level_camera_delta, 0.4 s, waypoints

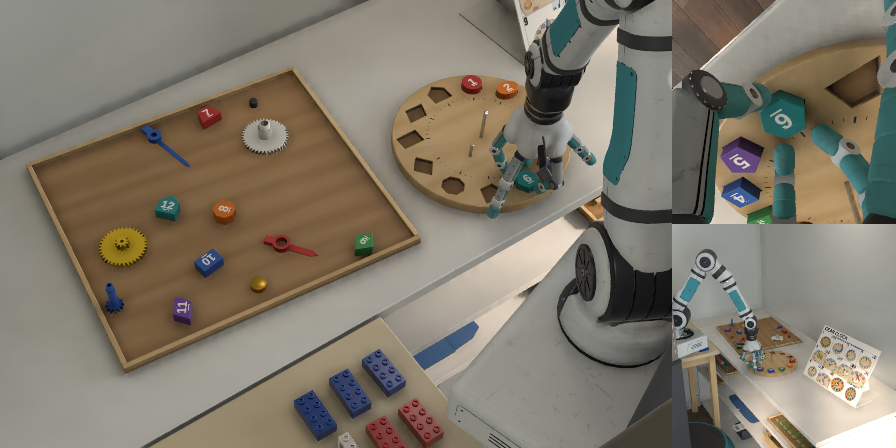R 331 1273 1092, 1 100 2, -54 -1 84, 44, tips 0 -29 146, 96 -31 142, 18 25 146, -17 24 147, -103 -33 138. Base. Camera 1316, 1 79 61, 100 -2 0

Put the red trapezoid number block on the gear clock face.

R442414514498500501499t500500500i517495487m499499500r499499500l490496491 B500500500
